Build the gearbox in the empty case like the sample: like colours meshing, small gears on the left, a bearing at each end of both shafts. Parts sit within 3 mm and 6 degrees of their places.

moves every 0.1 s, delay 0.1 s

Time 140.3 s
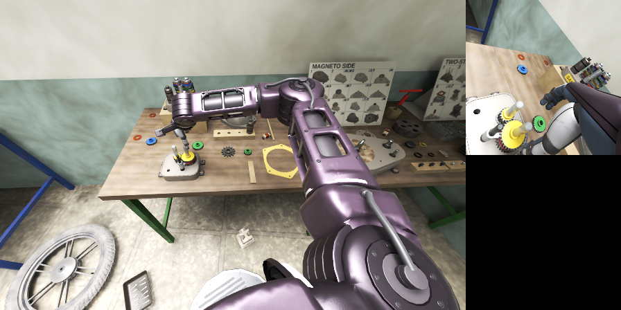C547 R459601359500600501444499583061t513502605i520576605m506576605r492534556l482533550e539549332 E471549

R553521515500488500500m500495500e552508493
R553521515500488500500t500503500i500497500m500496500e548507490
R551522514499488500500t500503500e545508487
R550520515500488500500t500503500i500498500e540506486
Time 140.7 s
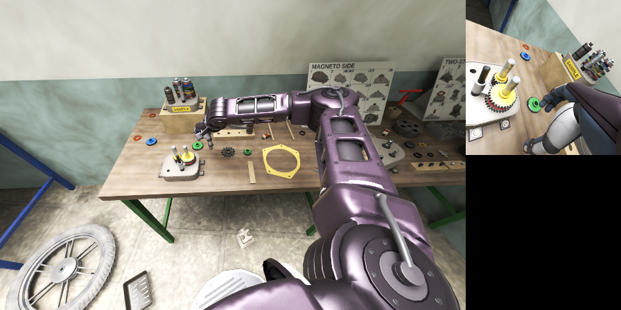C547 R479610366500600501431499572052t513506605i520571605m505570605r492534556l482533550e558552328 E471549

R551520515500488500500t500503500i500498500m500498500
R552520515500487500500t500512499i500493500m500493499r500500498l500500498
R552520515500487500500t500504500i500498500m500498500r500500499l500500499
R551521516500488500500t500499500i500501500m500502500r499500500l500500501
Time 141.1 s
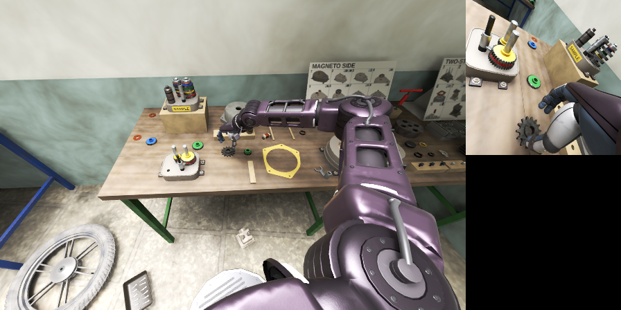C547 R500618372499600500419499559039t513514604i520566605m505565605r492534554l482533549e572554322 E471549

R551521515500488499500r500500501l500500501
R547519514500488499500r500500501
R531512509500492500500i500501500
hold
